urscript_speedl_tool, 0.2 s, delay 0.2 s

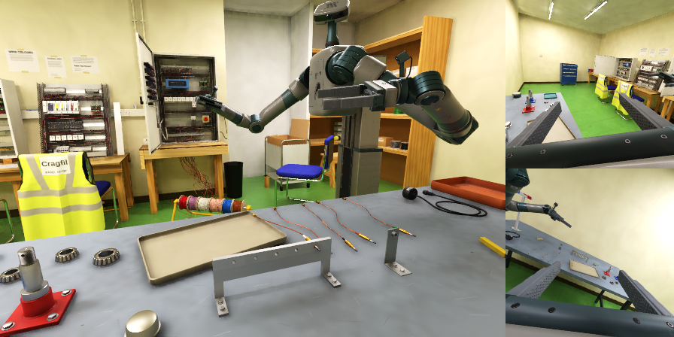R -205 -26 1312, 23 10 -97, -91 -32 -25, 128. L 202 -27 736, -98 7 17, 14 -25 96, 128. Camera 327, 0 23 97, 100 2 0

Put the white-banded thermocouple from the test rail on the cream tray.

speedl(in_tool([0.058, 0.017, -0.005, 0.00, 0.00, 0.00]), a=5) # right
rq_move(0) # right
speedl(in_tool([0.054, 0.011, -0.004, 0.00, 0.00, 0.00]), a=5) # left
rq_move(0) # left
